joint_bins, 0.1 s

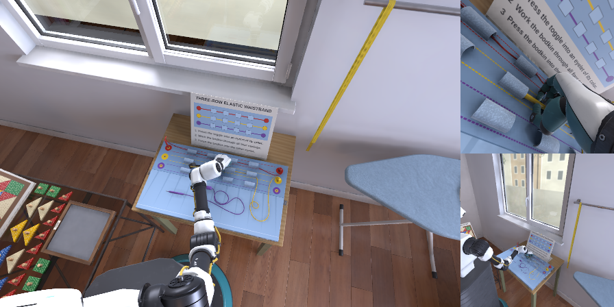R joints 24 7 65 -17 -58 28, 560 -359 -4, -6 -13 -99, 90 -44 0, 0, tips 18 35 105, 19 56 107, 6 43 73, -10 40 65, -21 39 59. Torso joints 359. Base. Camera 34 -292 1118, 47 -10 -88, -22 -98 -1

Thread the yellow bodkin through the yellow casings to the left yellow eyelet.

129 127 128 128 128 129 0 128 127 129 128 129 129 128 128 128 128 128 128 128 128 128 128 128 128 128
